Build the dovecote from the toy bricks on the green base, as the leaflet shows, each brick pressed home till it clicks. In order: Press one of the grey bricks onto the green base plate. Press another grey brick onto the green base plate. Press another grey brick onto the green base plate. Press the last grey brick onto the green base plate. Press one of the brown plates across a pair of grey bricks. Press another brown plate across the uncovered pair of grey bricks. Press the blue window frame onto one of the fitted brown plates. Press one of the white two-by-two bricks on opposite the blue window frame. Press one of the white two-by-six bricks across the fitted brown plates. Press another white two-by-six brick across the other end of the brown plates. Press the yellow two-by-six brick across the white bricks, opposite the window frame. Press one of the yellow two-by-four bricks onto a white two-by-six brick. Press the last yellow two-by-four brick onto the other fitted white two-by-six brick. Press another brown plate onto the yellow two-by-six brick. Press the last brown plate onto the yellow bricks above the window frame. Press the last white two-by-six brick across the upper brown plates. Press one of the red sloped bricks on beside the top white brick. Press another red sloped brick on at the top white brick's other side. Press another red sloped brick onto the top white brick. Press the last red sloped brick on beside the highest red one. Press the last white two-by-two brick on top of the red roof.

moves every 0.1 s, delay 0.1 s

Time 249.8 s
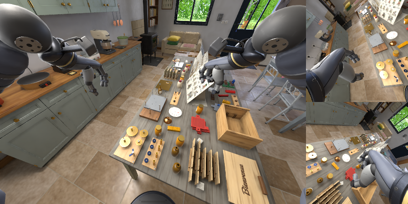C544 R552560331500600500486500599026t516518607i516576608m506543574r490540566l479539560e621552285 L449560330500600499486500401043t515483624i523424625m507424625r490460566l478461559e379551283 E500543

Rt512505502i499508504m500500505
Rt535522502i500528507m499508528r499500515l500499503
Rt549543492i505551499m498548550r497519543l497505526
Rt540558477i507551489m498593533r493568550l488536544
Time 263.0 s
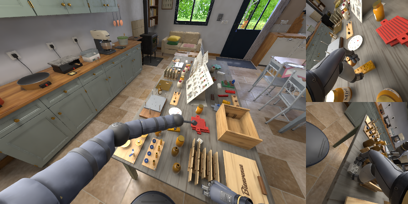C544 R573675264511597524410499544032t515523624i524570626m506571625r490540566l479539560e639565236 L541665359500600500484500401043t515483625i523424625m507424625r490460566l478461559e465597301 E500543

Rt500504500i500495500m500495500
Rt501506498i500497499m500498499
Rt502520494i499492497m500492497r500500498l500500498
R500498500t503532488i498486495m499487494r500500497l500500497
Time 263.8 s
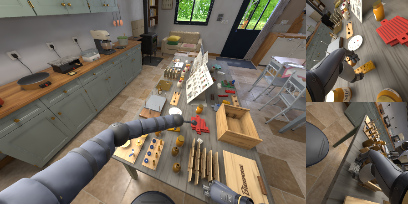C544 R573670264511597524410499544025t515527624i524567625m506568625r490540562l479539556e639560232 L541665359500600500484500401043t515483625i523424625m507424625r490460566l478461559e465597302 E500543

R500488500r500500497l500500498
hold
Rr500501497l500501498
hold
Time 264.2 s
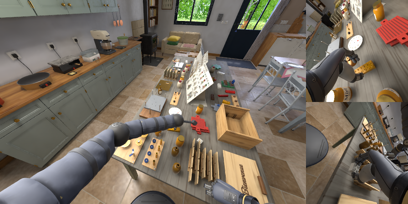C544 R573665264511597524410499544025t515527624i524567625m506567625r491540559l479539554e639557230 L541665359500600500484500401043t515483625i523424625m507424625r490460566l478461559e465597302 E500543

L500501500
Rr499501499l500501499 L499510500
L499520499500501500500t500495500i500504500m500504500
L499524499m500505500
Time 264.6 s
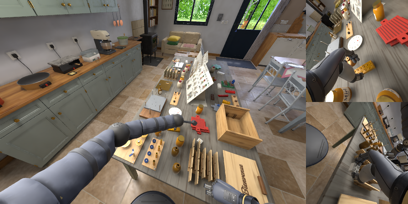C544 R573666264511597524410499544025t515527624i524567625m506567625r490541557l479541552e640557230 L541668359500600500484500401043t515483625i523424625m507425625r490460566l478461559e466599300 E500543

Rr500501499l500501499 L499520499t500495500i500504500
L500511499t500495500i500504500m500505500
L499504500501500501500t500496500i500504500m500505500
Lt500496500i500504500m500505500
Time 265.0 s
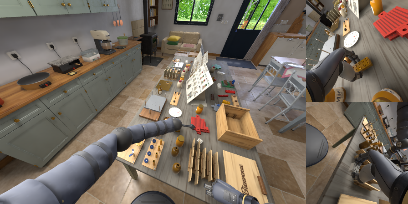C544 R573666264511597524410499544025t515527624i524567625m506567625r490542556l478542551e639557230 L540675359500600500483500401032t515477625i523429625m507430625r490460566l478461559e468601298 E500543

L500500500500500500500t499500500i500504500m499500500
L500500500t500493499i500502500m499503499
Lt502479494i499507498m499509497r500499498l501500498
Lt503467488i498513496m500515494r500500497
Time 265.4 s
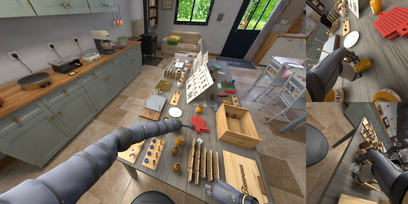C544 R573666264511597524410499544025t515527624i524567625m506567625r490542556l478542551e639557230 L540675359500600500483500401028t515476625i524432625m506432625r490460566l478461559e468601298 E500543

Lt504465486i498516495m500517493l501500497
Li498518494m499518492r500500497
Lr500500497l500500498
R500498500 L499497500r500500497l500500498
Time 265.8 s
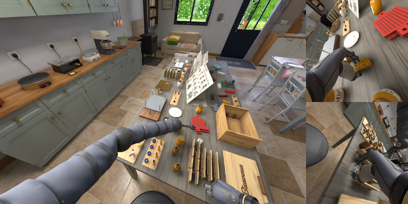C544 R573666264511597524410499544025t515527624i524567625m506567625r490542556l478542551e639557230 L540675359500600500483500401025t516473624i523432625m506433625r491460561l479461556e468601298 E500543

R500492500 L498485499m500518493r500500497l500500498
R500485500 L496469499e483488513
R499481499 L489456497t503466486r500499497l500499498e472483518
R499480500 L479449494e463482519
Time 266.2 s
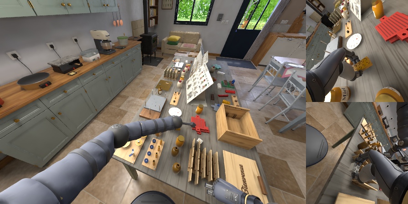C544 R573660264511597524410499544025t515527624i524567625m506567625r490542556l478542551e639552226 L538663358500600501483500401025t516473624i523432625m506433625r491460558l479460553e461597303 E500543

R499481500 L472447492500499500500e458482516
R499483500 L467447490r499499499l500499499e457479514
R500490500 L464448489
L463449489
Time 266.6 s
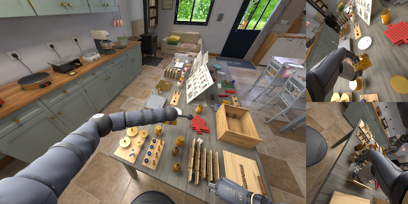C544 R573653264511597524410499544025t515527624i524567625m506567625r490542556l478542551e638546223 L525641354500600501484501401025t516473624i523432625m506433625r490459557l478459552e442588309 E500543

L462451488r500499499l500499499
R500500500 L460452488
L459453488e461476500
L459453488499499501500
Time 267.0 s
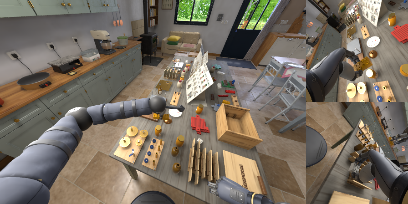C544 R573653264511597524410499544025t515527624i524567625m506567625r490542556l478542551e638546222 L510623349500600501484501401025t516473624i523432625m506433625r490458556l478458551e429583309 E500543

L458453487
L458453487
L457454487499500500500
L457455487e463476486
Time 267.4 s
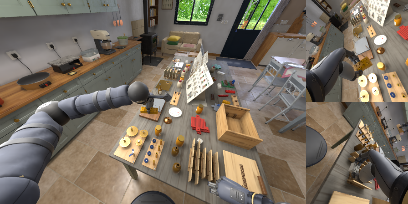C544 R573653264511597524410499544025t515527624i524567625m506567625r490542556l478542551e638546222 L491600343500600501485501401025t516473624i523432625m506433625r490458556l478458551e409571306 E500543

L456455487e465474484
L456455487e465476481
L456456487499499500500t502467486r500499500e468478479
L456455487
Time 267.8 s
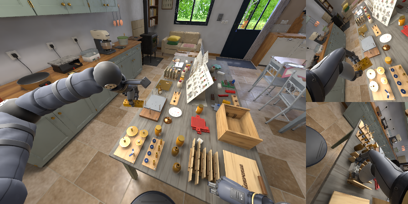C544 R573653264511597524410499544025t515527624i524567625m506567625r490542556l478542551e638546222 L472581337500600501486501401025t516473624i523432625m506433625r490458556l478458551e394561298 E500543

L456456487
L457458487
L461463488
L468469490
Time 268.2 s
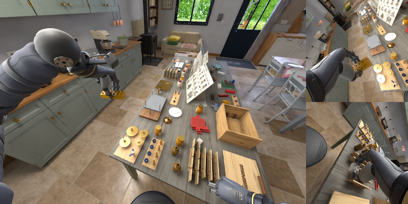C544 R573653264511597524410499544025t515527624i524567625m506567625r490542556l478542551e638546222 L454564331500600500486500401025t515473624i523432625m506433625r490457556l478458551e382554287 E500543

L482482495
L494494499
Rt503533487i497482493r500501499
hold
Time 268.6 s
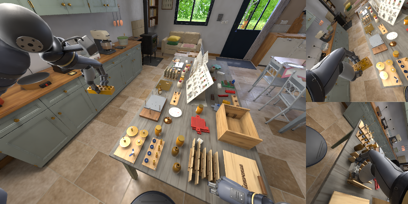C544 R573653264511597524410499544025t515527624i524567625m506567625r490542556l478542551e638546222 L449559330500600500486500401025t515473624i523432625m506433625r490457556l478458551e380552284 E500543

hold
hold
hold
R500500499
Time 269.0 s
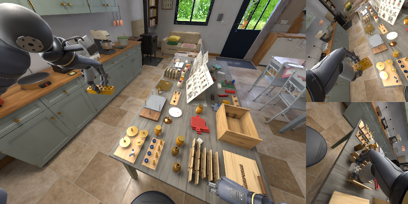C544 R573653264511597524410499544025t515527624i523567625m506567625r490543556l478542551e638546222 L449559330500600500486500401025t515473624i523432625m506433625r490457556l478458551e380552284 E500543

hold
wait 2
R489495510500499506500
R477490521500497512500
R468485529498496517500
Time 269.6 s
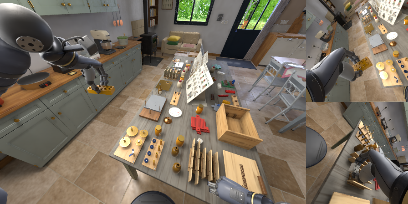C544 R572652265508597524410496543025t515527624i523567625m506567625r490543556l478542551e638547223 L450559330500600500486500401025t515473624i523432625m506433625r490457556l478458551e380552284 E500543

R464481532497494519500
R471482525496494515500
R481486516496496509500
R486489511497497506500
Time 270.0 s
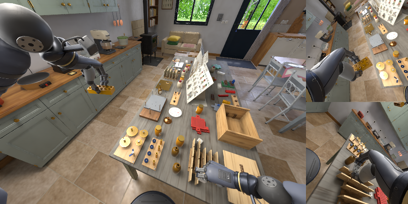C544 R557645277483597519410476537025t515527624i523567625m506567625r490543556l478542551e639552229 L450559330500600500486500401025t515473624i523432625m506433625r490457556l478458551e380552284 E500543

R486489511498496505500
R487489511497496505500
R487490510496496505500
R487487512495496505500
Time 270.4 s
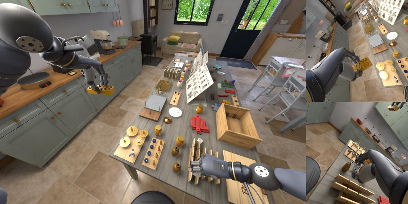C544 R551640281473595512410470533025t515527624i523567625m506567625r490543556l478542551e640556235 L450559330500600500486500401025t515473624i523432625m506433625r490457556l478458551e380552284 E500543

R486482516493495503500
R487478518491494500500
R487478519490494499500
R489474523489496497500
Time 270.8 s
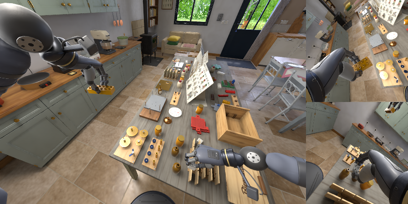C544 R545632288470595499409471529025t515527624i523567625m506567625r490543556l478542551e639564239 L450559330500600500486500401025t515473624i523432625m506433625r490457556l478458551e380552284 E500543

R494466530488499490500
R499459536488504484500
R503455540491511481500
R505453540494518480500
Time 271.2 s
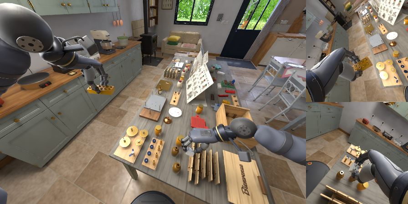C544 R543620298482597485406488532025t515527624i523567625m506567625r490543556l478542551e636573250 L449559330500600500486500401025t515473624i523432625m506433625r490457556l478458551e380552284 E500543

R507452537497522482500
R507452534500525485500
R507452529503527488500
R506452525504527491500
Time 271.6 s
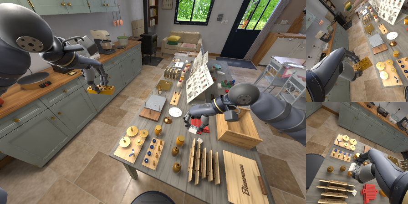C544 R547599315502598482420512559025t515527624i523567625m506567625r490543556l478542551e629573269 L450559330500600500486500401025t515473624i523432625m506433625r490457556l478458551e380552284 E500543

R506452522505527494500
R506452520507527497500
R505453516508527499500
R505454513508526501500
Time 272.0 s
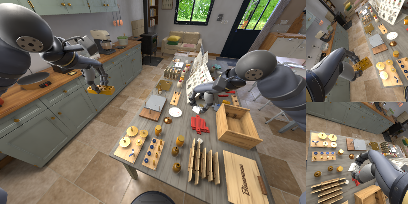C544 R550576326505599490456511589025t515527624i523567625m506567625r490543556l478542551e623563282 L450559330500600500486500401025t515473624i523432625m506433625r490457556l478458551e380552284 E500543

R504459509508523502500i499483495e492476512
R503467506507518503500e496475504
R502482503504510502500e500484500
R501494501e501494499
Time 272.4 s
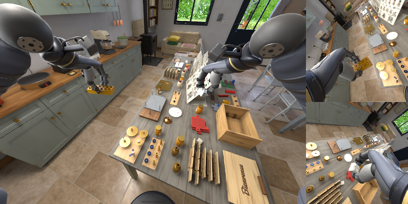C544 R551561330500600499483501599025t515527624i524567625m506567625r490543556l478542551e621555285 L450559330500600500486500401025t515473624i523432625m506433625r490457556l478458551e380552284 E500543

hold
hold
hold
hold
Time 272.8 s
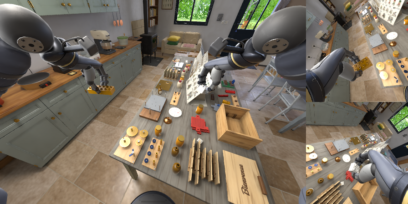C544 R551560330499600500486500599025t515527624i524567625m506567625r490543556l478542551e621554285 L450559330500600500486500401025t515473624i523432625m506433625r490457556l478458551e380552284 E500543

R500500499 B500500499
B498500494
Lt503467487m499519491 B497500488
B495500482
B494500477
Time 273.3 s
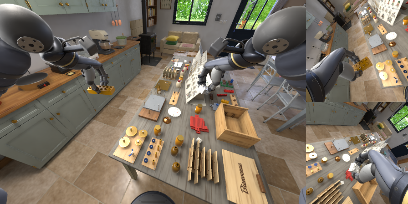C544 R551560330500600500486500599025t515527624i524567625m506567625r490543556l478542551e621554285 L450560330500600500486500401025t515473624i523432625m506433625r490457556l478458551e380552284 E500543

B492500471
R501500499 B490500465
B489500460
L501499499 B488501455
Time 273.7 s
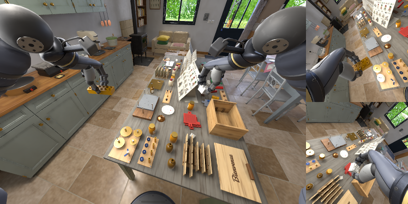C544 R552560330500600500486500599025t515527624i524567625m506567625r490543556l478542551e622554282 L450560330500600500486500401025t515473624i523433625m506433625r490457556l478458551e381552285 E500543

B486501450
B485501445
R501499499 L501500499 B484501441
B483501437
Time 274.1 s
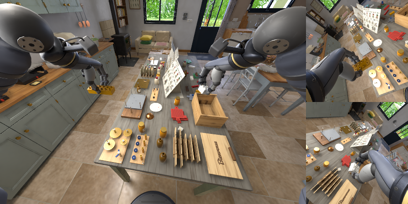C544 R552560330499600500486500599025t515527624i524567625m506567625r490543556l478542551e623554281 L450559330500600500486500401025t515473624i523433625m506433625r490457556l478458551e382552286 E500543

B481501434
B480501430
L500499499 B479501426
B479502422
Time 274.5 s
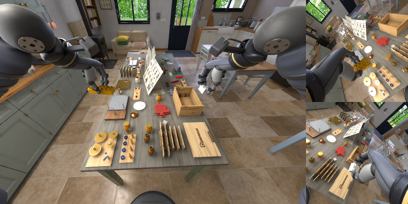C544 R552560330499600500486500599025t515527624i524567625m506567625r490543556l478542551e623554280 L450560330500600500486500401025t515473624i523433625m506433625r490457556l478458551e382552287 E500543

B478502420
B478502419
R500500499 B477502418
Rt505533487 B477502415
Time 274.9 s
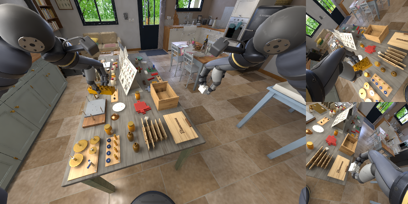C544 R552560330499600500486500599025t515527624i524567625m506567625r490543556l478542551e623554279 L450559330500600500486500401025t515473624i523433625m506433625r490457556l478458551e382552287 E500543

B476502414
B476502414
B476502413
B476502413
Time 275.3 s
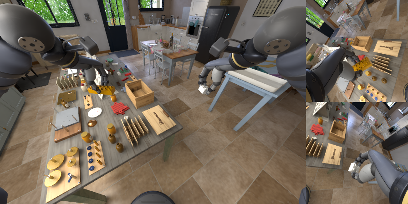C544 R552560330499600500486500599025t515527624i524567625m506567625r490543556l478542551e621554284 L450559330500600500486500401025t515473624i523433625m506433625r490457556l478458551e380552284 E500543

B476502414
B476502415
B477502416
B477502417
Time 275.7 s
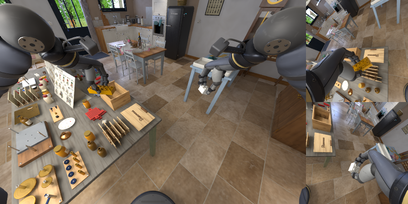C544 R552560330499600500486500599025t515527624i524567625m506567625r490543556l478542551e623554279 L450559330500600500486500401025t515473624i523433625m506433625r490457556l478458551e382552287 E500543

L500500500 B478502419
B478502422
B479502425
B480502428
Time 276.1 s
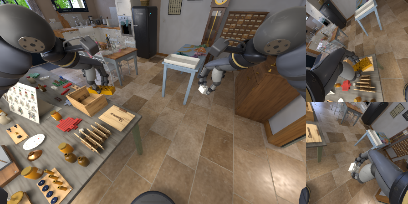C544 R552560330499600500486500599025t515527624i524567625m506567625r490543556l478542551e621554284 L450559330500600500486500401025t515473624i523433625m506433625r490457556l478458551e380552285 E500543

B481502432
B482502436
B483502440
B485502443
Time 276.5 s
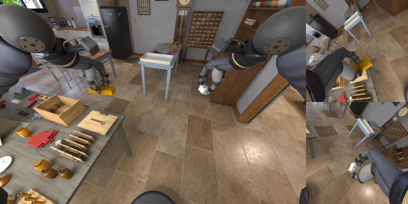C544 R552560330499600500486500599025t515527624i524567625m506567625r490543556l478542551e623554281 L450559330500600500486500401025t515473624i523433625m506433625r490457556l478458551e382552286 E500543

L499500499 B486502448
R499500500 B487502453
L498500500 B488501458
R498499500 B490501463
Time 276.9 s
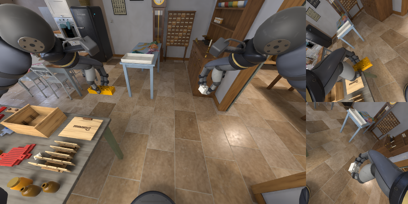C544 R552560330499600500486500599025t515527624i524567625m506567625r490543556l478542551e621554285 L450559330500600500486500401025t515473624i523433625m506433625r490457556l478458551e380552284 E500543

Ri497482494 B491501468
R499500501 B493501473
B495501478
B496501483
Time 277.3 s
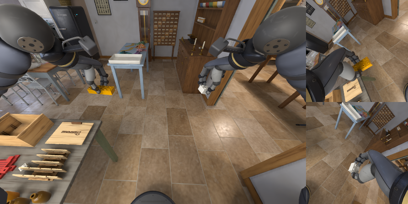C544 R552560330499600500486500599025t515527624i523567625m506567625r490543556l478542551e621554284 L450559330500600500486500401025t515473624i523433625m506433625r490457556l478458551e381552285 E500543

R499500501 L499500500 B497501489
hold
B504501499
B510501499
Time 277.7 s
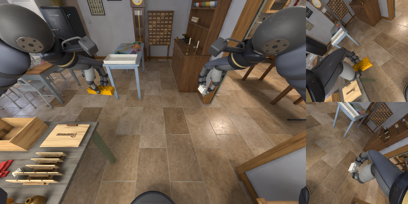C543 R551560330499600500486500599025t516527624i523567625m506567625r490543556l478542551e621554286 L449559330500600500486500401025t515473624i523433625m506433625r490457556l478458551e380552285 E500543

B517501497
B524501494
B531501492
B537500490
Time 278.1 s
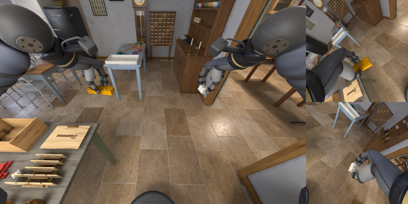C543 R551560330499600500486500599025t516527624i523567625m506567625r490543556l478542551e621554287 L449559330500600500486500401025t515473624i523433625m506433625r490457556l478458551e380552286 E500543

Rt503533487 B542500490
B548500491
B554499491
B558499491
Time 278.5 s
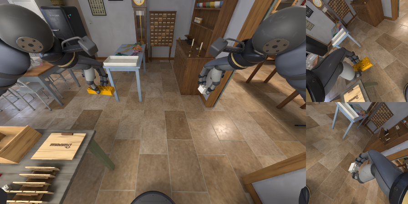C543 R551560330499600500486500599025t515527624i523567625m506567625r490543556l478542551e621554286 L449559330500600500486500401025t515473624i523433625m506433625r490457556l478458551e380552285 E500543

B562499493
B566498494
B569498494
B571498496
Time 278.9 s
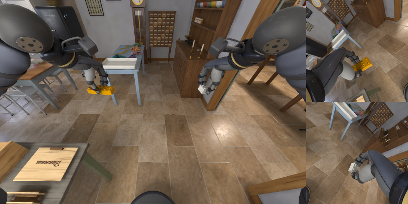C544 R551560330499600500486500599025t515527624i523567625m506567625r490543556l478542551e621554285 L449559330500600500486500401025t515473624i523433625m506433625r490457556l478458551e380552284 E500543

B572498498
B573498499
B573498501
B573499502
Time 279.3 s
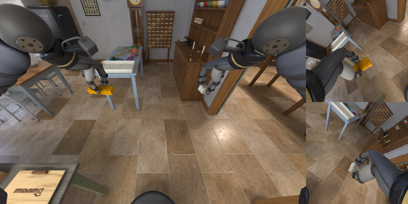C544 R551560330499600500486500599025t515527624i523567625m506567625r490543556l478542551e621554289 L449559330500600500486500401025t515473624i523433625m506433625r490457556l478458551e380552288 E500543

B572499502
B570499502
B567499501
B564499502
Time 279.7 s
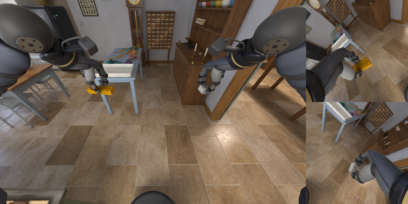C544 R551560330499600500486500599025t515527624i523567625m506567625r490543556l478542551e621554288 L449559330500600500486500401025t515473624i523433625m506433625r490457556l478458551e380552287 E500543

B561499502
B556499502
B551499502
B546499502
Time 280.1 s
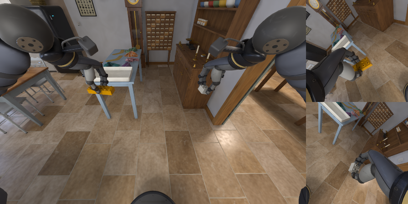C544 R551560330499600500486500599025t515527624i523567625m506567625r490543556l478542551e621554287 L449559330500600500486500401025t515473624i523433625m506433625r490457556l478458551e380552286 E500543

B540500502
Rt502533487 B534500502
B527500501
B521500500
